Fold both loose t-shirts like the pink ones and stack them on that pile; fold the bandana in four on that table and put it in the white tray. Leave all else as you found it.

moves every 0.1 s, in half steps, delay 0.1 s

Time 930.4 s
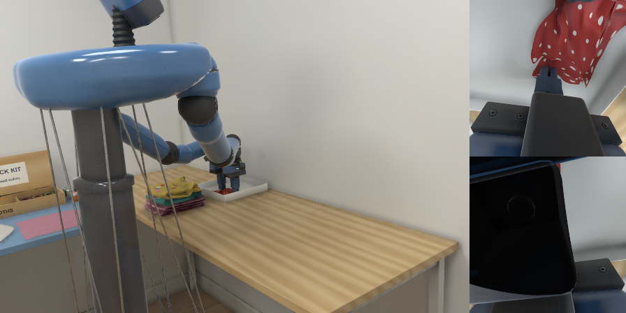C513 R491647720500600501581500558002e481585641 L475647742500600500419500442002e425587681

R501510502500500500508 L500510500498500501508
R503510501 L503512501
R504512502500500500511 L504512502500500500506
R505514504 L504514502
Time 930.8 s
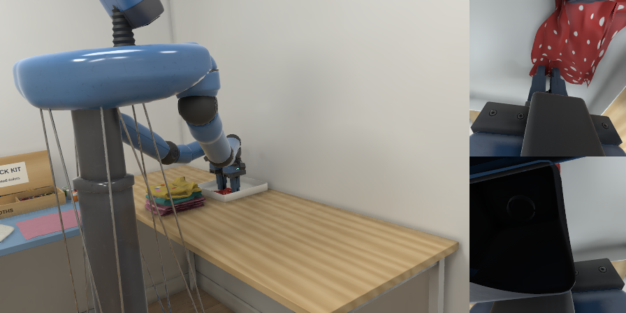C513 R491647720499600502581500558005e481585641 L476647742500600500419500442008e426587681

R506514503497500499511 L505514504498500501511
R505514501
R505516501497500499504 L502514503498500501503
R506516503 L504514502
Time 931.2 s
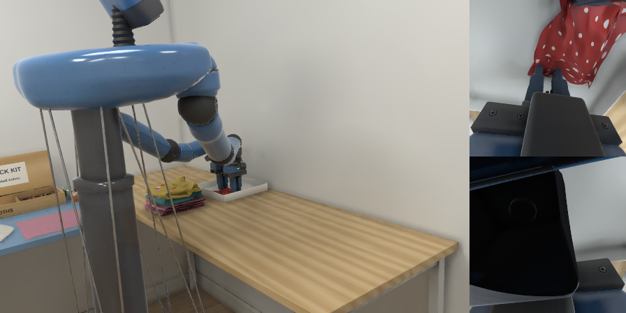C513 R492647721499600501581500558017e482583642 L476647743500600499419500442017e426585682

R505516501500500500503 L505514504500500500504
R506516503 L505514504
R506516503497500499504 L505516504498500501504
R506516503 L506514506
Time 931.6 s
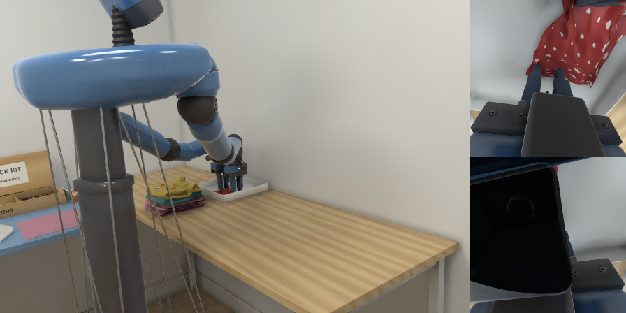C513 R493647722499600502581500558024e482582642 L477647743501600500419500442023e427584682

R506516503499500498503 L503514505500500500504
R508518502 L503514505
R506518503499500498504 L505516504498500501504
R508516502 L505514504
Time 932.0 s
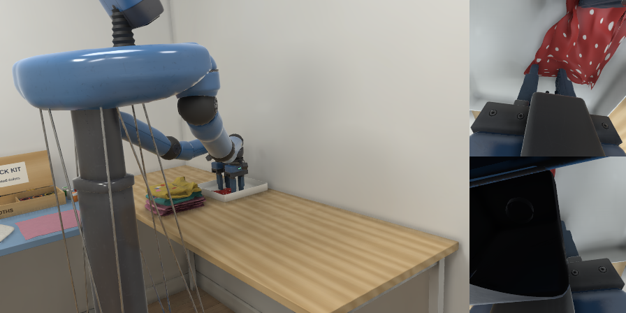C513 R493647722498600501581501559031e483580644 L478647744501600500419500442030e428583683

R506516503499500498503 L503514505500500500505
R506516503 L503516505
R506518503498500497503 L503516505501500502504
R508518502 L505516504
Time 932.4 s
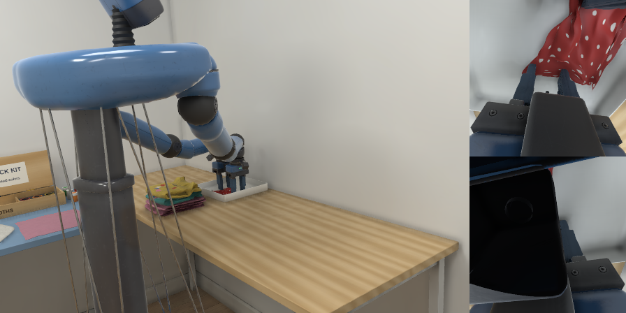C513 R494647723498600501581501558039e483579644 L479647745501600499419500442038e429581684

R507518500 L505516504
R508518502
L503516505
hold
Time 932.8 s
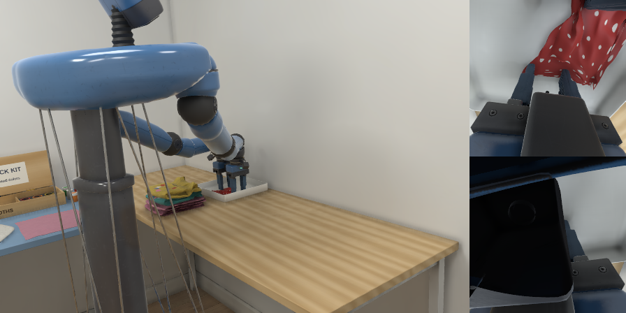C513 R495647723498600501581501558042e484577646 L479647745500600500419500442042e429579684

hold
hold
R504512500 L501510502
R504506500 L501504502498498501503
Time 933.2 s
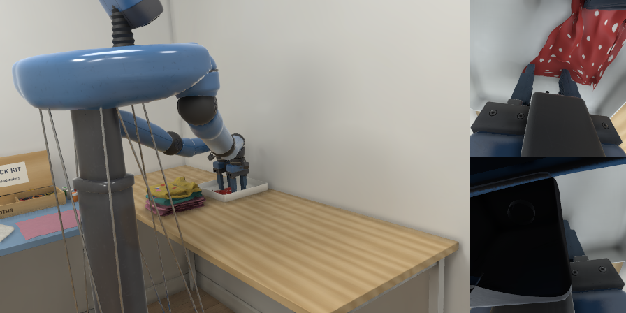C513 R495647723498600501581501558042e484577646 L480647745500600500419500442042e430579685

R504496500 L501494502498498501503
R502488499 L498486501500500500511
R495482496 L496480498
R488480491501500497500 L492478495502500499509
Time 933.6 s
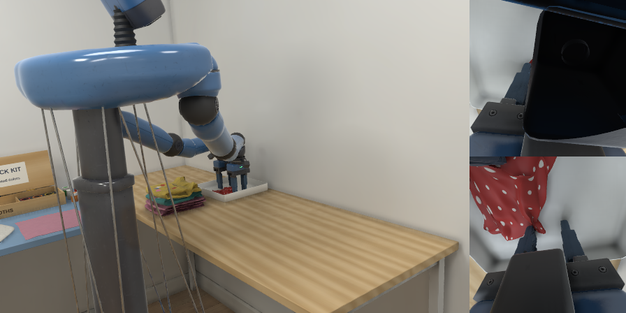C513 R496645724499600500581500558042e484579645 L480645746500600499419499442053e429580684

R483482487 L490482494
R480486486499500498503 L489490493500500500511
R480494486 L490494492
R483498487 L490498492498500501509
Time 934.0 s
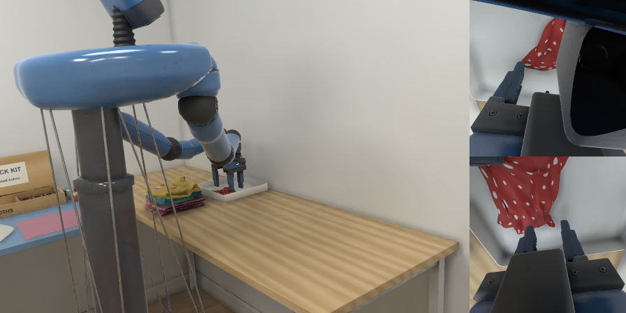C513 R492642721501600500581499558042e481584642 L478642744500600500419500441073e427584682

R483500487 L490498494
R484500489 L491498493500500500504
R488500491 L492500495
R492498495 L496500498
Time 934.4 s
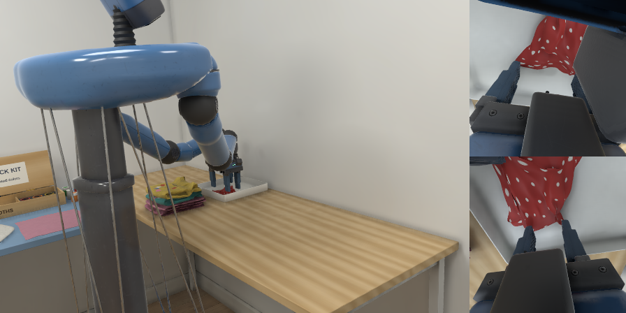C513 R488642718501600500581499558045e479588639 L476641743500600499419500441086e426587681

R496500498
hold
hold
R497502499 L499502498
R496504500 L497504499
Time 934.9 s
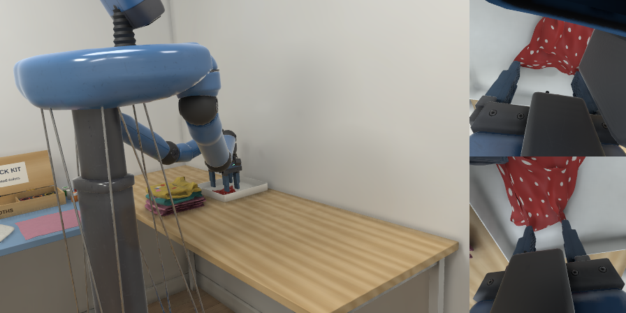C513 R487642718501600500581499558045e479589638 L475642743500600499419500441086e425587681

R495508503501500502500 L496506500
R495508503 L496510500
R497510502 L498512501
R498512501 L500510500
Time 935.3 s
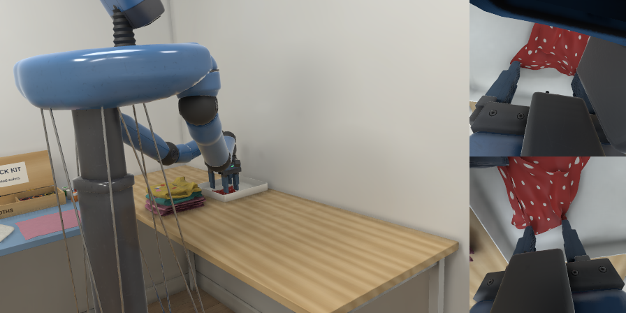C513 R486643718500600500581500558045e478588639 L475643743500600499419500441086e425588681

R500510500 L500508500
R499508498 L499508498
R499506498500502500497 L499506498
R500504500500502500496 L500506500
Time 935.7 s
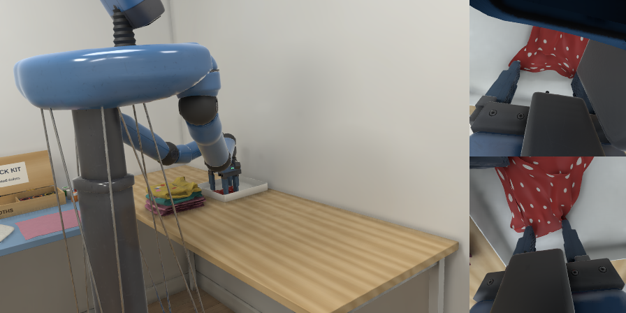C513 R486646718500600500581500558045e478588639 L475645743500600499419500441086e425588681

R500502500500500500509
hold
L500498500502500499497
hold
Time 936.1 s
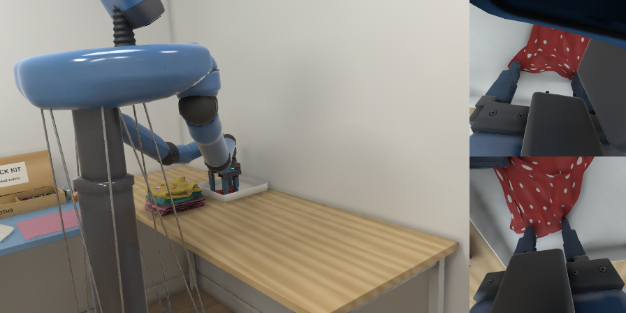C513 R486646718500600500582500558044e478588639 L475646743500600499419500441086e425588681

L499500498
hold
hold
hold
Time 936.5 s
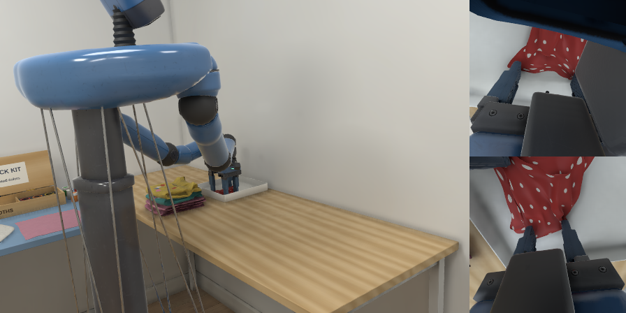C513 R486646718500600500582500558044e478588639 L475646743500600500419500441083e425589680

hold
R500504500 L500504500
R500512500 L500512500
R500516500 L500518500
R499518498 L500520500
R500520500 L501522502
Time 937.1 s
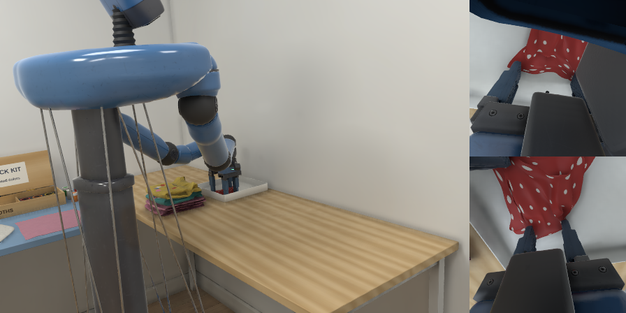C513 R486647719500600501582499558044e478588639 L475647743500600500419500441083e425588681

R500524500498500501500 L501524502
L501526502499500498500
R500526500
L501528502
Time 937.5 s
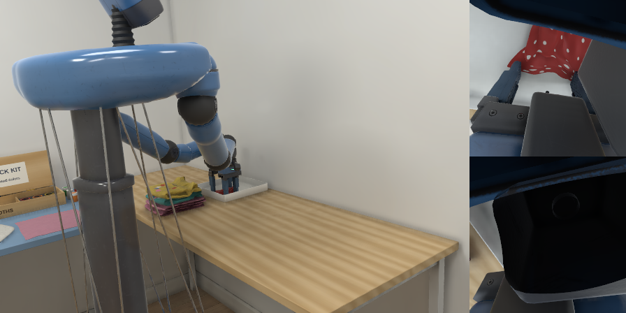C513 R486647719500600502582499558044e479588639 L475647743500600500419499442083e426586681

R500528500
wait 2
R500528500498500501504
R502528499 L500530500
R502530499497500499507
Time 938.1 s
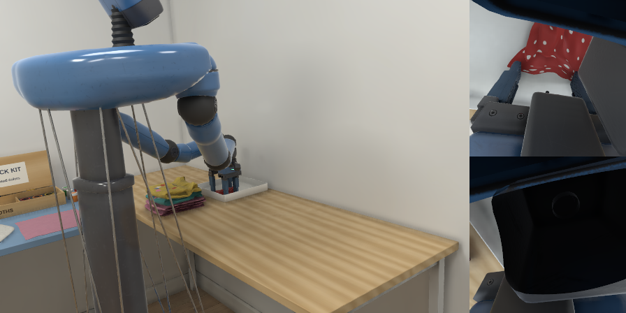C513 R486647719500600502582499558044e479588639 L475647743500600499419500442083e426586682

R504530500 L501532502
R505530501497500499506
R505530501
R507532500497500499505
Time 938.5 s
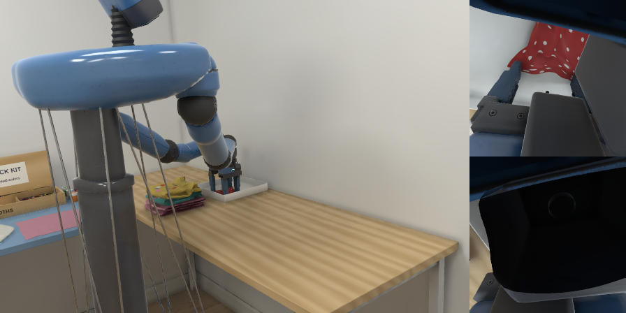C513 R487647719500600502582499558053e479587640 L475647743500600499419500442083e426586682

R508532502
R507532500497500499504
R510532501
R510532501497500499505
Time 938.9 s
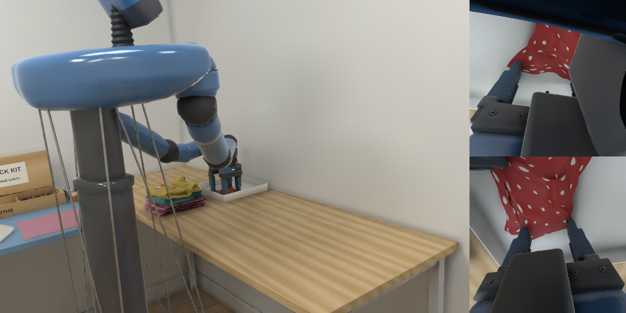C513 R487647719499600502581500558061e479586640 L475647743500600499419500442083e426586682

R512532500 L499534503
R511532498497500499504
R512532500 L499532503500500500500
R512534500
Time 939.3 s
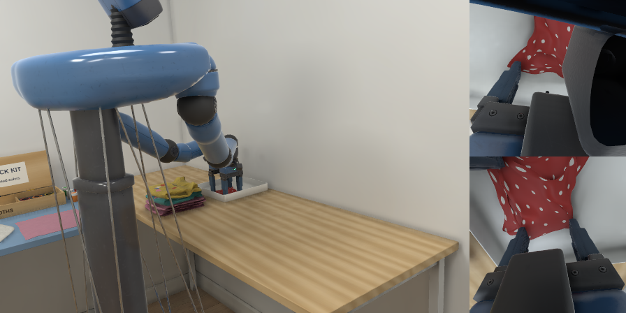C513 R488647720499600502581500558068e480586641 L475647743500600499419500442083e426586682

L499534503
R512534500
hold
hold
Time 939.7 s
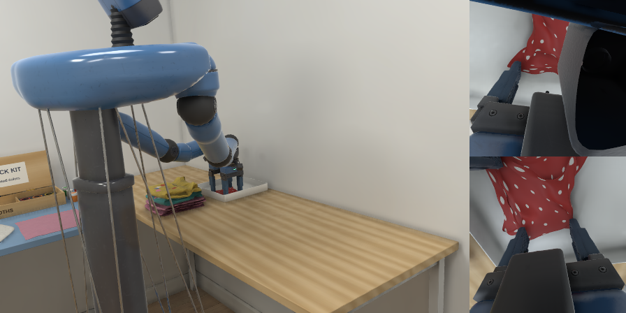C513 R488647720499600502581500558068e480585641 L475647743500600499419500442083e426586682

R508534498497500499505 L499534503500500500503
hold
R511536498495502499508 L500536504500500500504
L499538505
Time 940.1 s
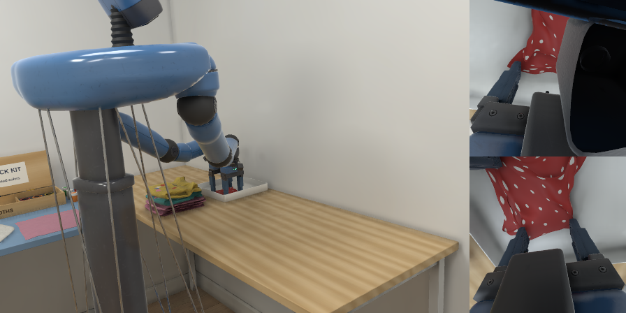C513 R489647720499600502581500558068e480585641 L475647743500600499419500442083e426586682

R512536497497500499511 L499538505500500500505
R511538496 L497538506
R513538495495500499506 L497540506
R515540494 L496538509
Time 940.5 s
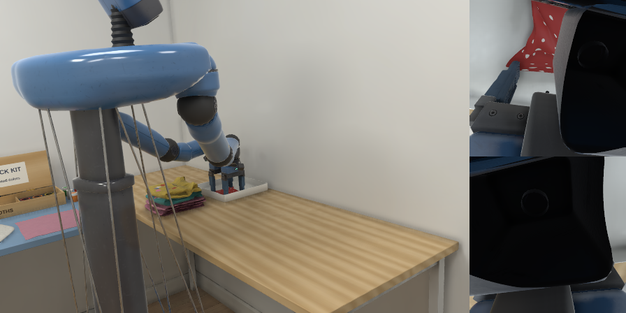C513 R489647720499600503581500558077e481584641 L475647743500600499419500442087e426585682

R514540496494500497505 L496538509501500502503
R516540495 L495538512
R515540494496500498504 L494540510501500502503
R517540493 L494540510
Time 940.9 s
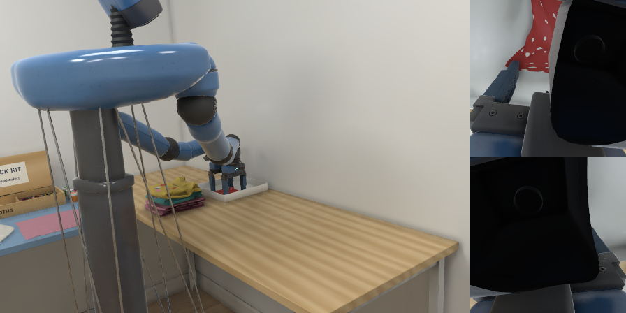C513 R490647720499600501581500558085e481583642 L475647744500600499419500441089e426584683

R517542493494500497505 L494538510
R518542494 L494540513
R517542493
R517542493 L494538513
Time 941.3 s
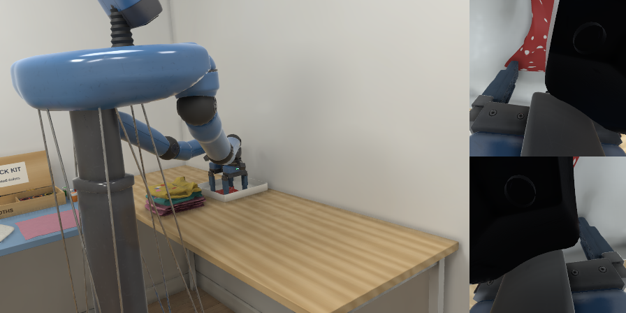C513 R491647720499600501582500558092e482583642 L475647744500600499419500441091e427583684

R517542493 L494540513
R517542493
hold
hold
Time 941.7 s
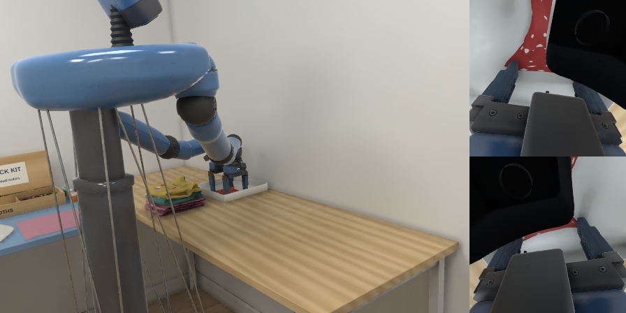C513 R492647720499600501581500558092e482583642 L475647744500600499419500441091e427582684

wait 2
R511538496 L493536509
R510532497 L494530506
R508524498 L495522503
R506514499 L496514500
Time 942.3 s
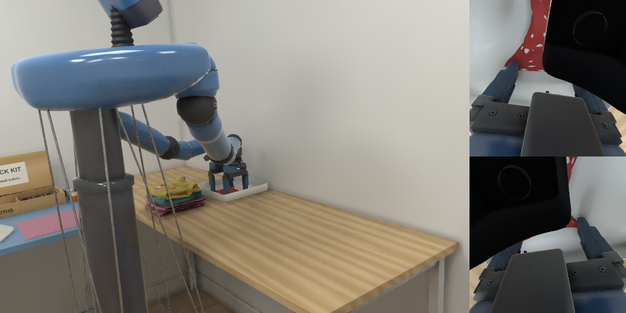C513 R492647720499600501581500558092e482583642 L475647744500600499419499441091e427583683

R505504497496500498500 L497504502503502501500
R502496496496500498493 L497494502503502501495
R501486497496500498500 L497486499
R498478497499500498490 L495478496503502501490
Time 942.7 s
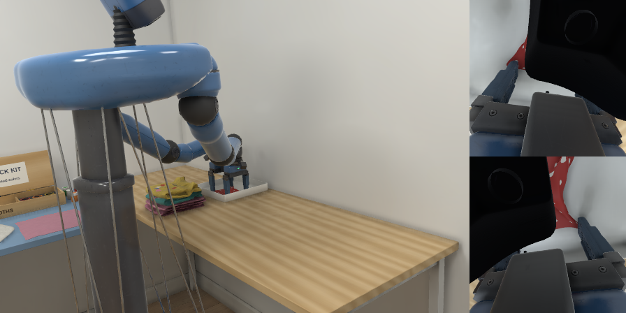C513 R493647720500600499581501558093e482584642 L475647745500600500419500442092e426586682

R491478493 L492478491503500501488
R488482491 L491482489500500500479
R486486492500500500488 L488488488
R487490494500500500481 L487490489500500500493
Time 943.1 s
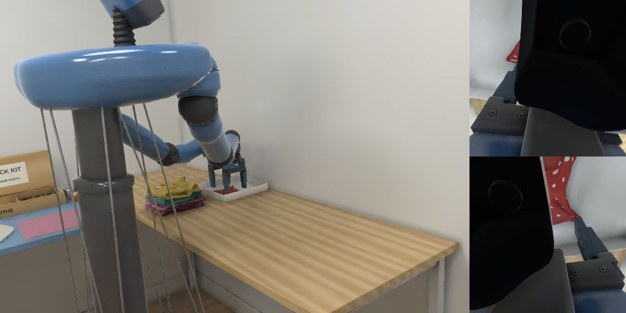C513 R491642719501600498581500558083e481585641 L474642743500600501418500442071e424589680

R486494492 L488492488
R486496492498500501496 L488496488500500500496
R490498494 L489498490
R492498495 L493500492
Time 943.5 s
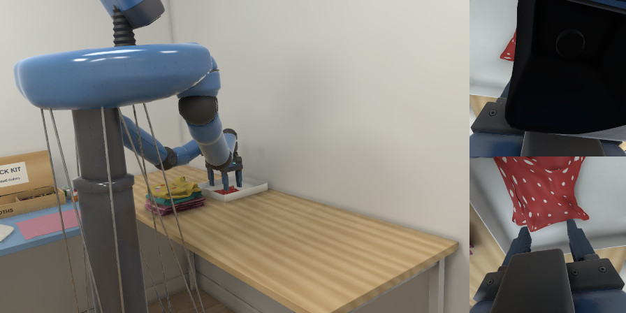C513 R488640718501600498581500558060e479587639 L471640741500600501418500442060e422593678

hold
hold
R500502500
hold
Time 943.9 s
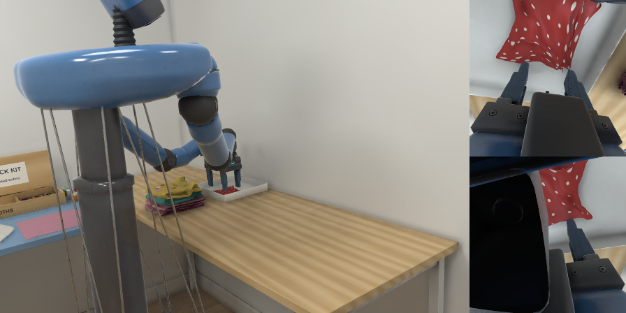C513 R487640717501600498581501558060e479588639 L470640740500600501418500442060e422594677

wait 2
R500502500502500499496 L499502498500500500497
R500506500502500499489 L501506497500500500489
R499512498 L501512495
R499514498501498502484 L503514494498500501489
